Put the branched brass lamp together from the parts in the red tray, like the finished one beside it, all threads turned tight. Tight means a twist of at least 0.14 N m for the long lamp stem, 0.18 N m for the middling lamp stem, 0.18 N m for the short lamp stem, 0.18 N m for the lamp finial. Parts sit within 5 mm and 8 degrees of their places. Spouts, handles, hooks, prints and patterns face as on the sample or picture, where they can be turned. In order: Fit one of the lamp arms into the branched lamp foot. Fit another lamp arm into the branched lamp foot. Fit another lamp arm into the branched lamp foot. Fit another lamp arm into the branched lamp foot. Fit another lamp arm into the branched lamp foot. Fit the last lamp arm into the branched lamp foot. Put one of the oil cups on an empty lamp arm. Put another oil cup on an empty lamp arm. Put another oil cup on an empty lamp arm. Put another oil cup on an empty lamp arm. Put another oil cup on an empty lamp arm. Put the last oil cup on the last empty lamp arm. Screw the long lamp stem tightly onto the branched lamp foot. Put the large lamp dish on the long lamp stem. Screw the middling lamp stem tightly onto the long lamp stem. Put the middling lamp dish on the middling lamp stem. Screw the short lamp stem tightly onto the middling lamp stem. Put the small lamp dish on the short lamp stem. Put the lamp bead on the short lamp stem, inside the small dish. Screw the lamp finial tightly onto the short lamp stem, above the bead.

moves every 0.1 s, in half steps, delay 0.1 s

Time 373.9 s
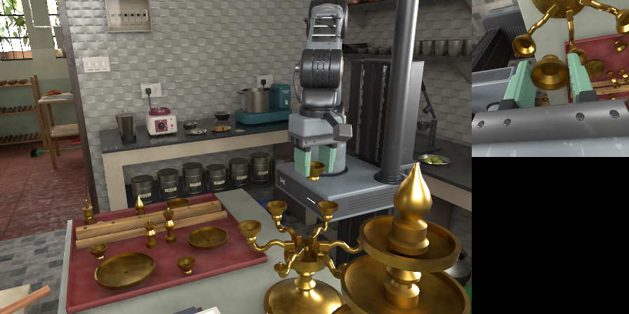C517 R537564421497600501408497461043e558492500

R579554438499494502500
R557568455
R531564474
R510548491
R500526500
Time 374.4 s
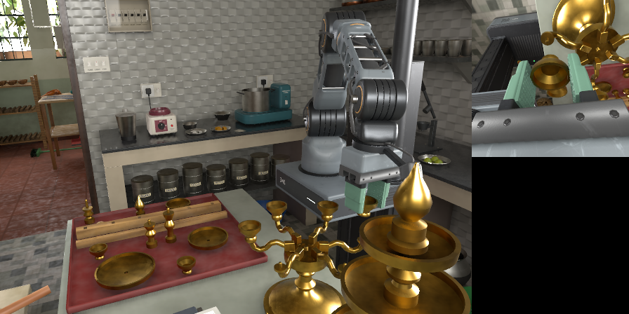C517 R556578407496600501410496458043e563499486

hold
hold
hold
R500510500
R502522501499498502500
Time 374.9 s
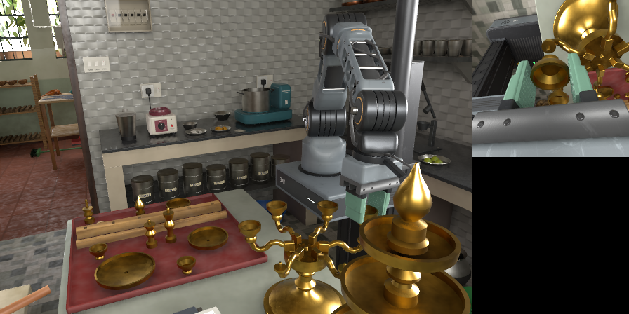C517 R556581407496600500410496458043e563500485

R502524501
R500518500
R500510500
R500504500
hold
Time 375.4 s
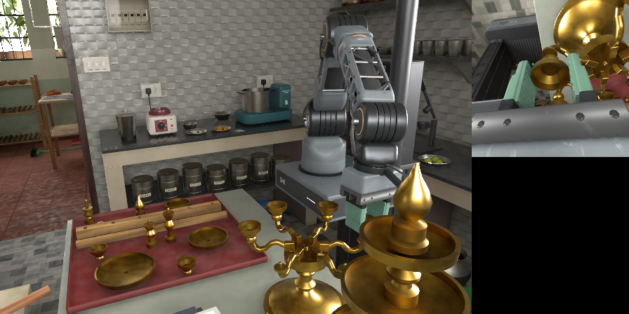C517 R556586407495600500410495457043e563501483

hold
R500502500500502500500
R498504499
R498506499500502500500
R500508500
R499508502
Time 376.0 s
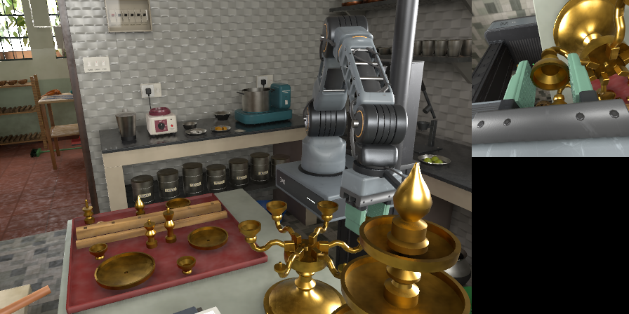C517 R556587406495600500409495458043e563502483

R499508502
R498508499
R500508500
R500506500
hold
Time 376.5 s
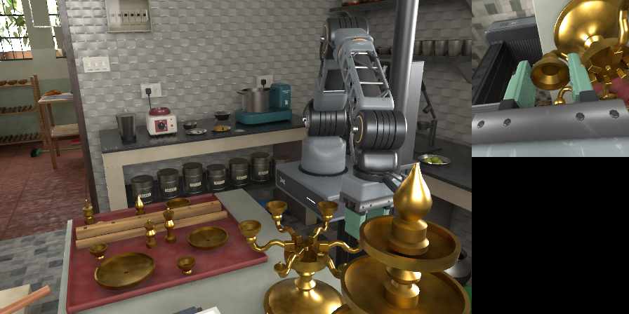C517 R556590406495600500409495458043e563503482

hold
R497502501500500500511
hold
hold
hold
R500500500
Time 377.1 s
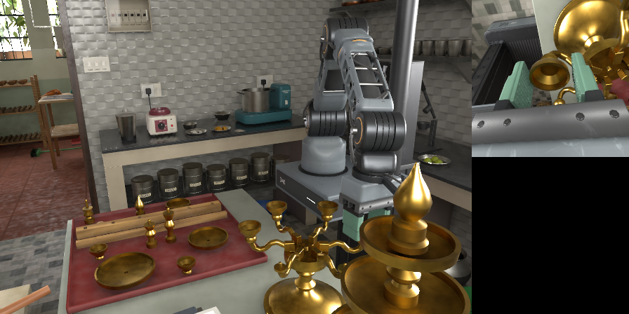C517 R556590406495600500409495458054e563503482

hold
hold
hold
R500478500
R500454500
R496424505
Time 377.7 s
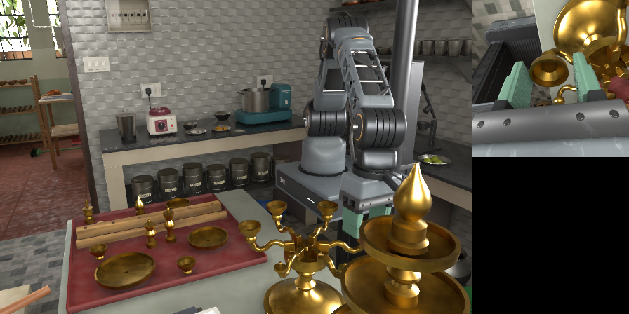C517 R556587406495600500409495458054e563502483

R491404511499498502504
R471398531500492504500
R450414555502486505500
R429452574503480508500
R412492582504476511500
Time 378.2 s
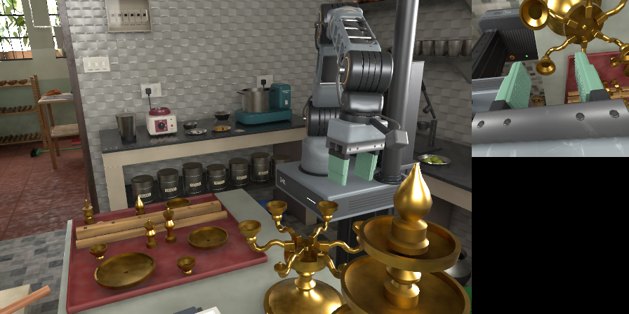C517 R548564415492600499413492451058e562494495

R400512577505476513500
R391516566505476513500
R387518560506474511500
R384520557506474511500
R382518552506476511500
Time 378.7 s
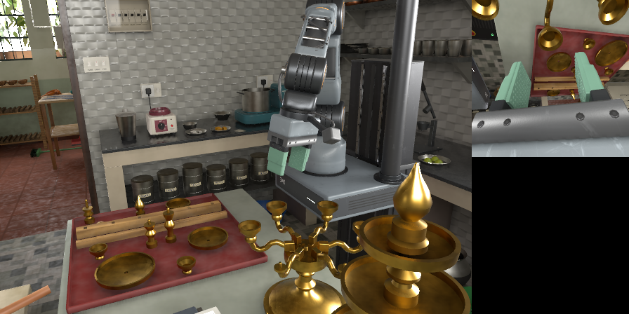C517 R519567433481598500428486432058e557489507

R378518550506476511500
R377520547508476512500
R378520546508476512500
R377518543508476512500
R377518543508476512500
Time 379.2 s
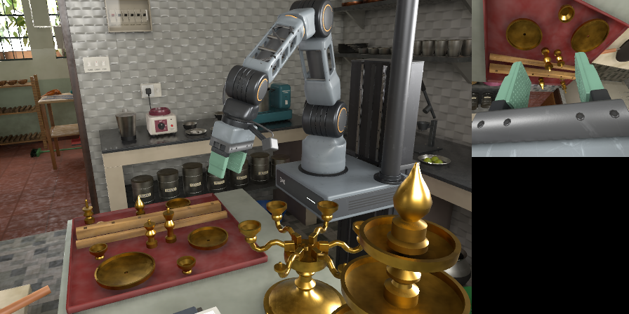C517 R486571446471596500447484417058e548490508

R376518540508476512500
R377520538508476512500
R375520538510476513500
R374520535510478513500
R374518531510478513500
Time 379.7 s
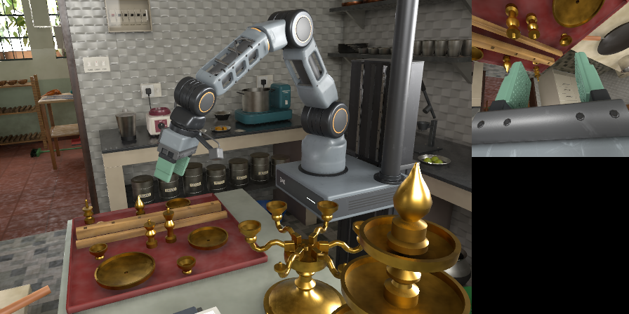C517 R453576456461592501468487406058e534496506

R373518528512476514500
R370518518512476514500
R371524507512478512500
R380544496510480511500
R396568488509482510500
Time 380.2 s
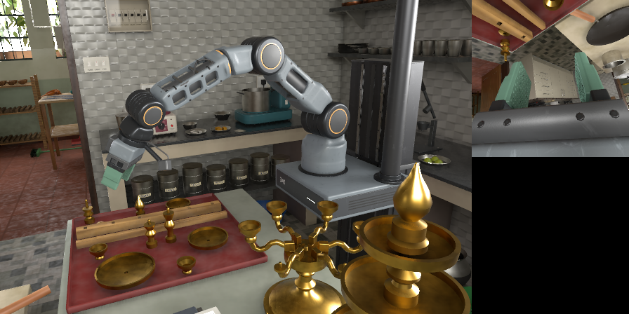C517 R419581460452588501489495401058e514512502

R427594488507488509500
R455614489504492506500
R475618493503496503500
R486608496501498503500
R494580498
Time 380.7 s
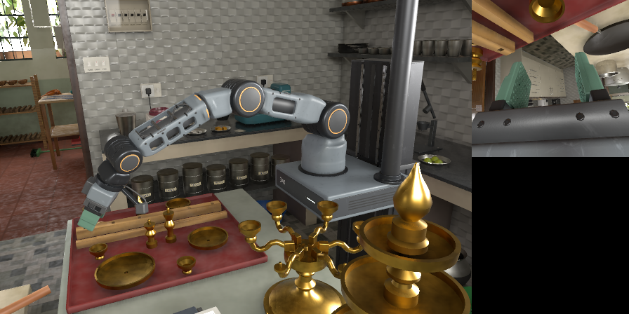C517 R404608458448585501498500400058e501538497

R500552500
R500526500
hold
hold
hold
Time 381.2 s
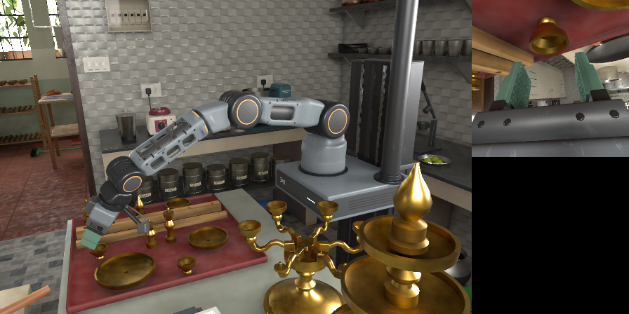C517 R403617457447585501498500400058e499546496

R502520496
R501538494500498500500
R501542494
R499532497
R500518500
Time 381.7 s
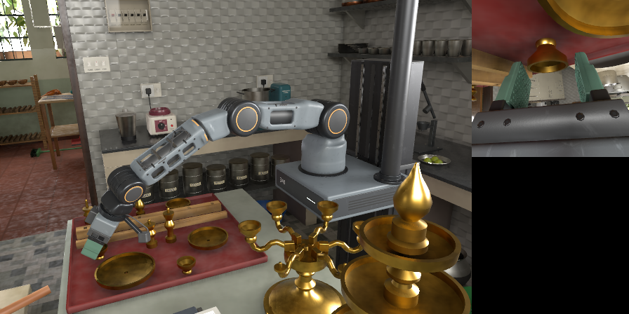C517 R403624456447585500499500400058e498550496

hold
hold
R502500501500500500460
R500500500500500500460
R500500500500500500460
hold
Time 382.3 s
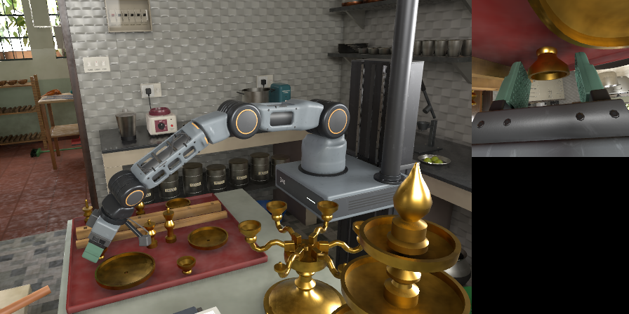C517 R403626456447585500499500400058e498552495

R500500500500500500460
R500500500500500500490
R500500500500500500490
R500500500500500500490
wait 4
R500480500
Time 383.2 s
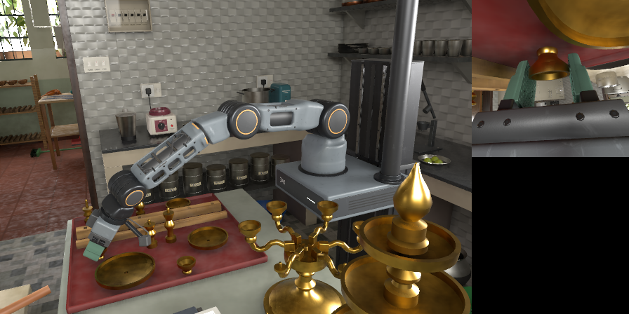C517 R403626456447585500499500400043e498552495

R501456498
R503426493
R508408482
R517406455500502500500
R533418429
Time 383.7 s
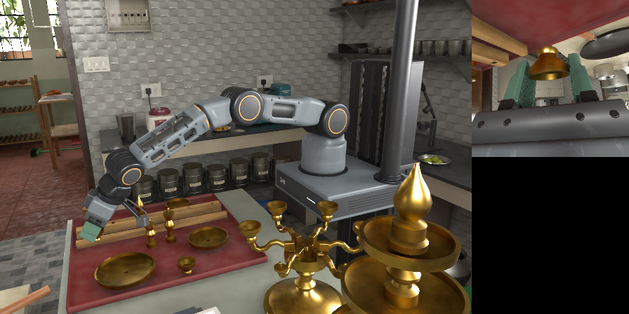C517 R405609454447585500499500400043e500543495

R547442411501502498500
R563462405
R576472409503502499500
R584470416
R590470423
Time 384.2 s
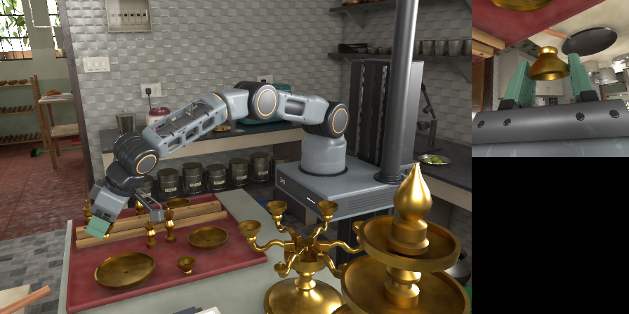C517 R422596430447585502497501400043e509538485

R592470428500502500500
R595470430501502498500
R597472431501502498500
R598472433
R600470434501502498500
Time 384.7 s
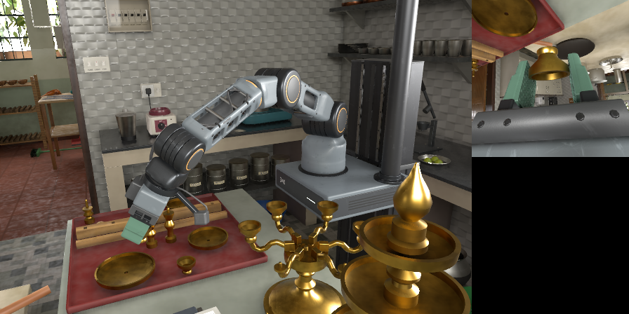C517 R448588411448585503495501400043e522530477

R599470436
R600470439503502499500
R601470441
R603470442
R605470447501502498500
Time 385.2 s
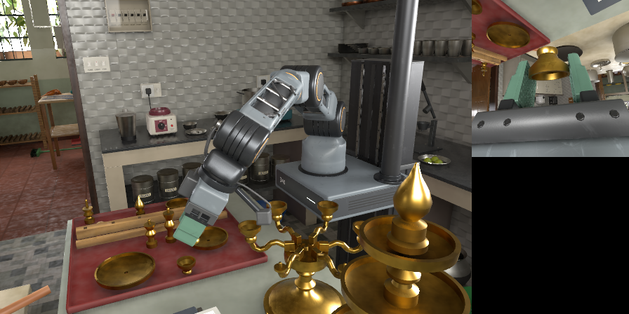C517 R476580395448586505494503400043e535528470

R609472455
R614474468500502500500
R615478480500502500500
R603500492501502498500
R583522499
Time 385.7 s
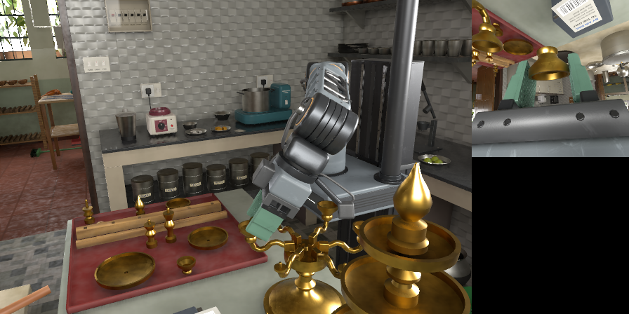C517 R507573386449586506492503400043e549527465

R548536501
R517536501
R499522502
R497506501
R500500500
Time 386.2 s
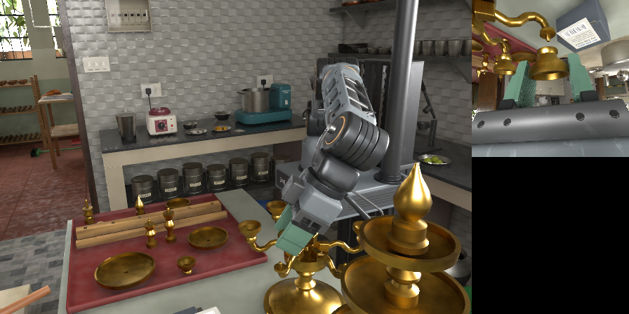C517 R516580386450586507492503400043e554524465

hold
R497502501
R488508503502500501500
R479516504
R480522502
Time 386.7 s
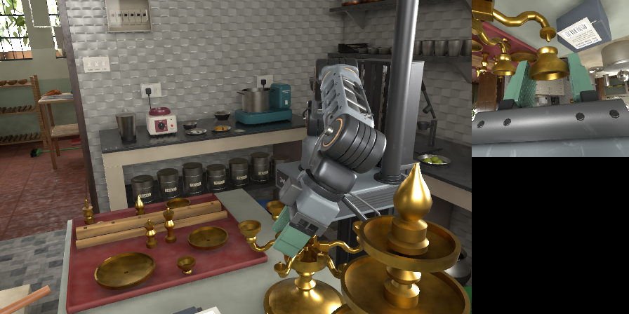C517 R514582387449586508492504400043e554525465

R484520502
R492512503
R497504501
hold
hold
hold
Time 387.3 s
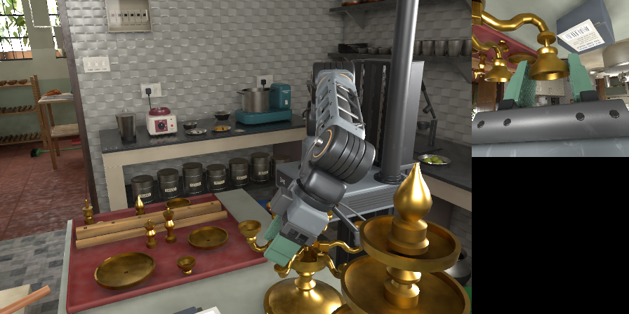C517 R511585387449586508492504400043e552527465

R502502501503500499500
R502506501
R500508500
R500506500
R500508500
R502510501
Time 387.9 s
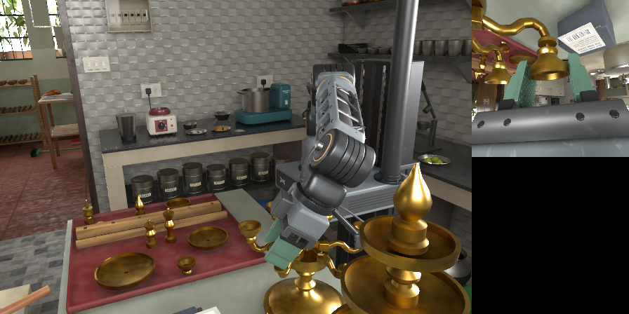C517 R511587387450586508492505400043e552528464

R501510503
R501506503
R499504502
hold
hold
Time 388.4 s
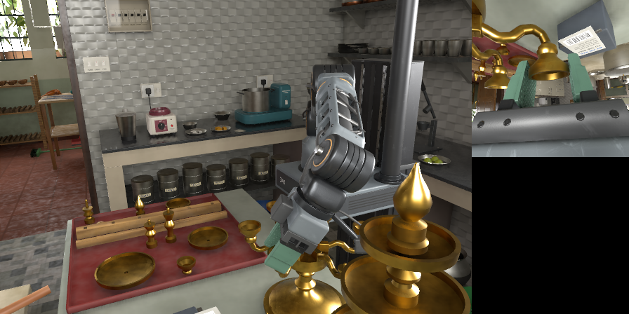C517 R511589387449586508492505400043e552528464

hold
R502500501501500498510
hold
R501502503500500500500
hold
hold
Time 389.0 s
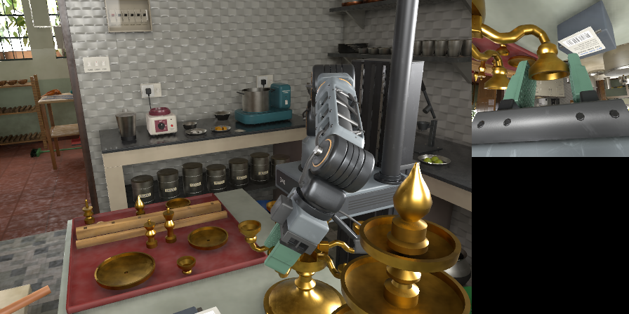C517 R511589387450586508492505400045e552528464

hold
hold
hold
R498478499
R496458498500502500504
R483438499497506497500
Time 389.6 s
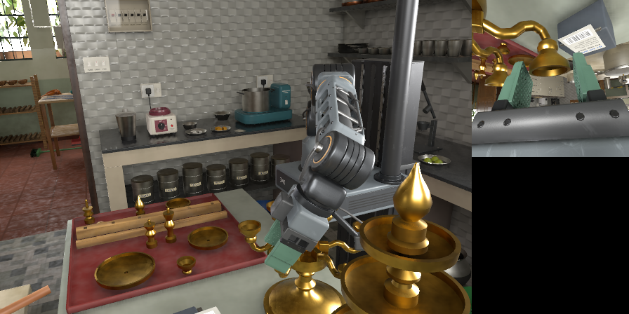C517 R511586387450586508492505400053e552528464

R461436499492512494500
R427468503487522490500
R402512515483532484500
R397538536479536482500
R407544558479538482500
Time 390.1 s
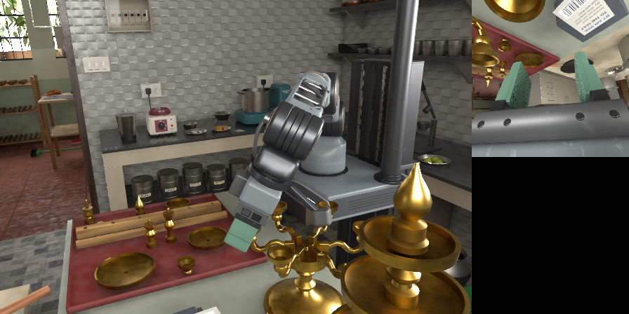C517 R494579388461592508472496404057e543532464

R419542572482538481500
R423546578486538483500
R427548584486538481500
R436544588486538481500
R444544594489538480500
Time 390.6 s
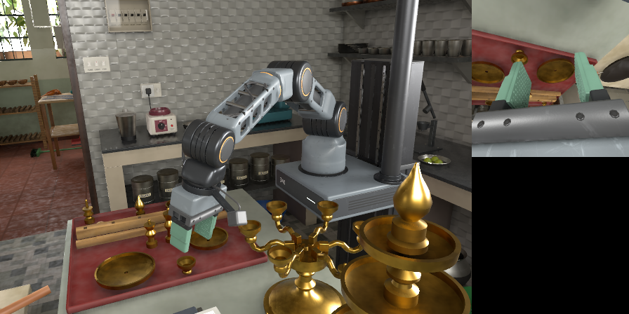C517 R472592409480598504439490421057e529526475

R454544598491538481500
R477544605493538482500
R499548604495536482500
R509562576497526486500
R506576542499514491500
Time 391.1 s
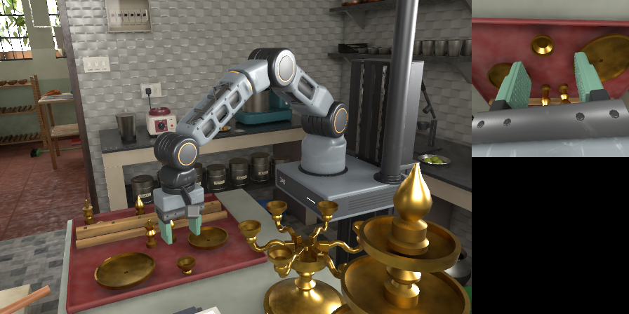C517 R464605435498600500415498448057e520518487

R503568519502506496500
R501544507
R502520501
hold
hold
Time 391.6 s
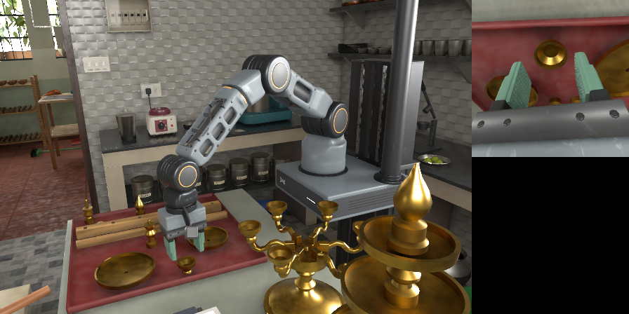C517 R465618439500600501413501451057e516522487

hold
R500520500
R501540498497500501500
R501544498
R500534500
R500518500
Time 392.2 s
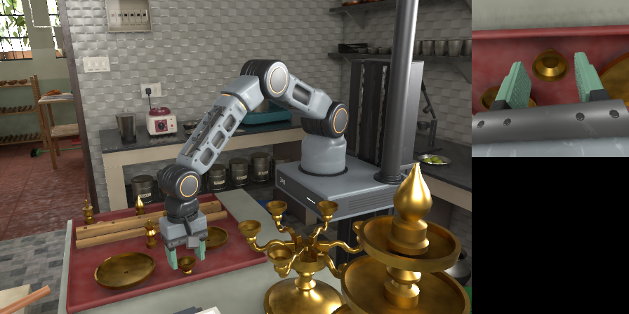C517 R465624438500600500413500451057e515526486

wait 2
R500500500500500500460
R500500500500500500460
R500500500500500500460
hold
R500500500500500500460
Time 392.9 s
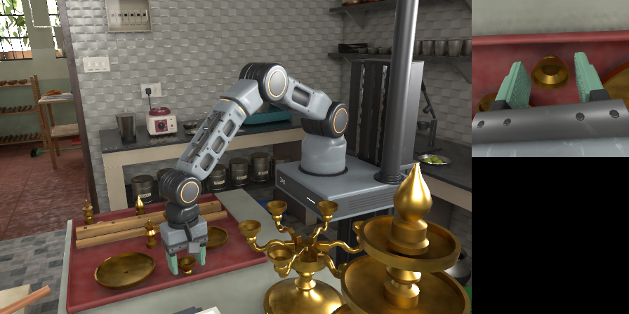C517 R465627438500600500413500451056e515527486

R499500502500500500460
R499500502500500500490
R500500500500500500490
R500500500500500500490
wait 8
R500480500
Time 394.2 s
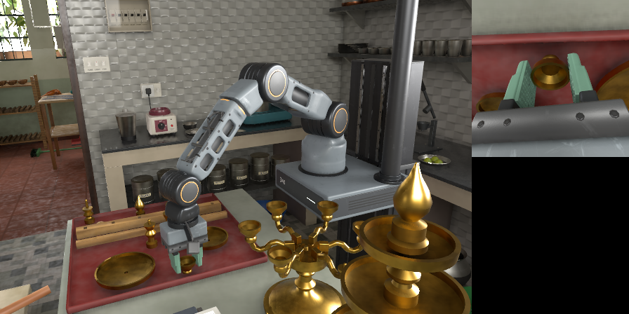C517 R465627438500600500413500451042e514527486

R500454500
R503424497
R507402494
R514386488
R522382483
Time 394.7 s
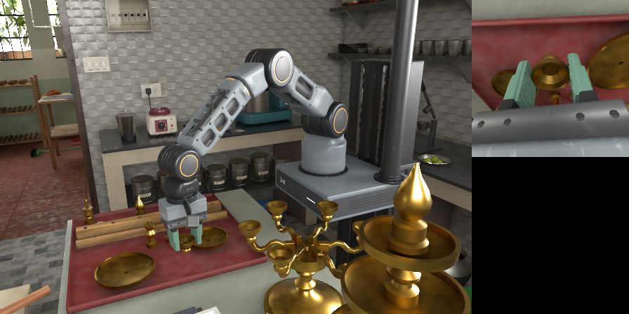C517 R466608438500600500413500451042e518519488

R535384474
R548392464502502501500
R561404454
R573418447
R583436440501502498500
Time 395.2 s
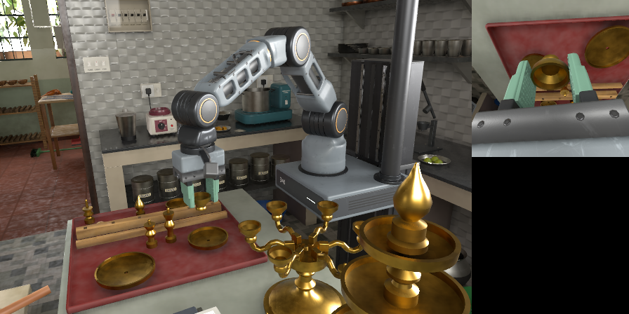C517 R479579429499600500412499452042e530507491

R589450434503504499500
R595466430
R599476427502502501500
R599486427
R599494427500502500500
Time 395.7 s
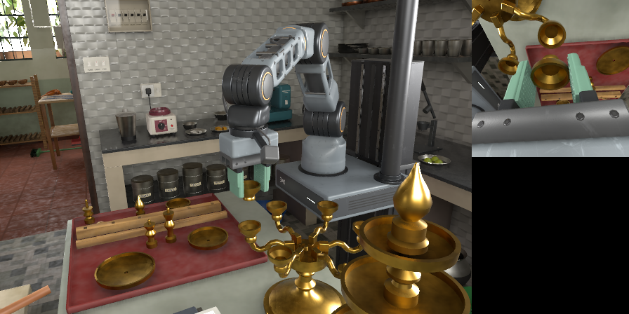C517 R505568411499600502411500454042e541505486

R600498425500504500500
R600502425
R598512424502502501500
R593524427
R574544438500502500500
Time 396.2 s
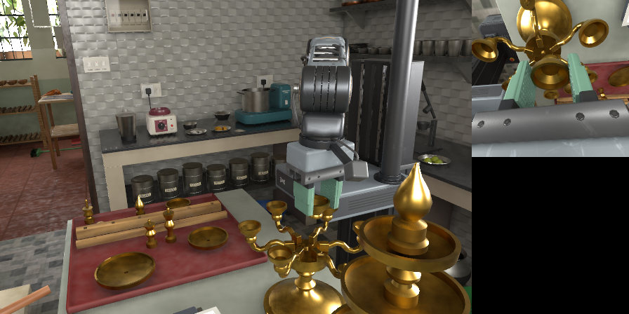C517 R533570391498600504410500456042e551514473

R551560452
R523558473
R507544490
R498522499
hold
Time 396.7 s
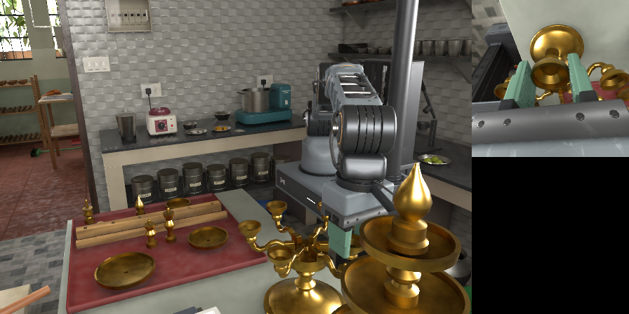C517 R542583382498600504410500457042e555527464

hold
hold
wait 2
R496508509
R494516515
R495512511
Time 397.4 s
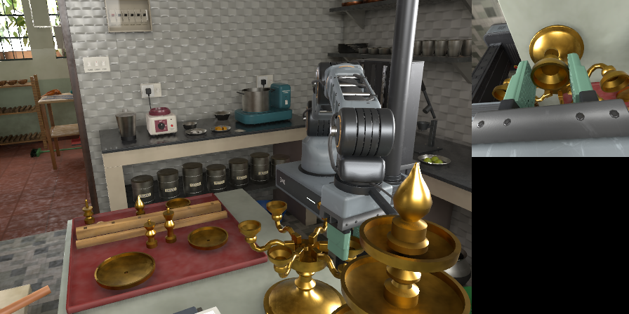C517 R542584383498600504410500457042e555526464

R498504504
hold
hold
hold
R500502500502500501500
R500506500
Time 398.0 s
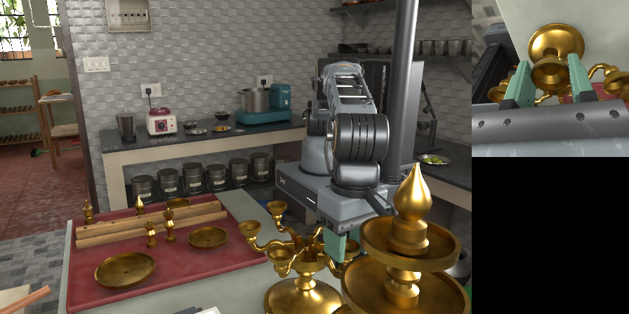C517 R541585384498600504410500457042e555525465

R499508502
R499508502
R499508502
R500510500
R499512502
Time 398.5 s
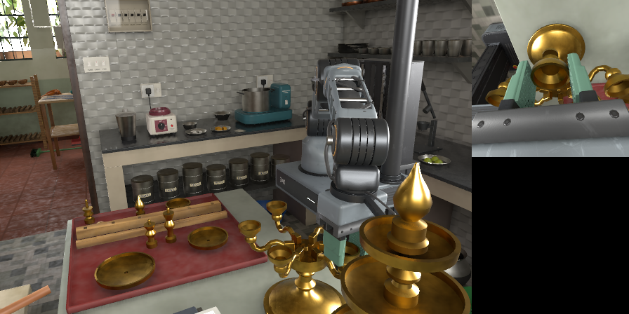C517 R541587384498600504410500457042e555525465

R500500500
hold
hold
hold
hold
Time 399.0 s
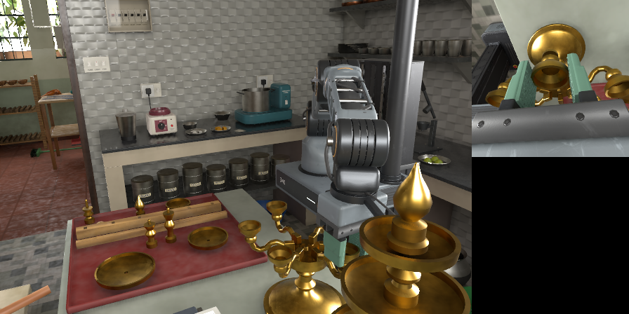C517 R541587384498600505410500457041e555526465

hold
R501490498
R502482496
R504482491
R506486487
R504494491
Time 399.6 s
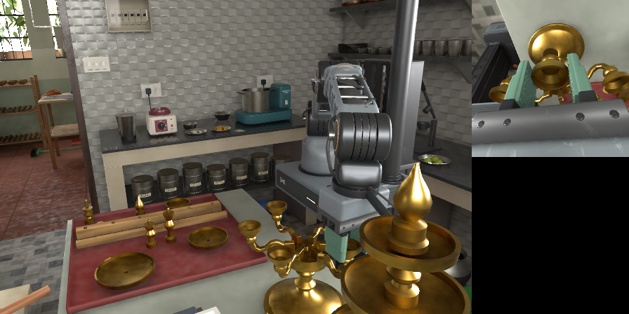C517 R541585383498600505410500457041e555526464

R502498496
hold
hold
R499500502
R497500507506500502500
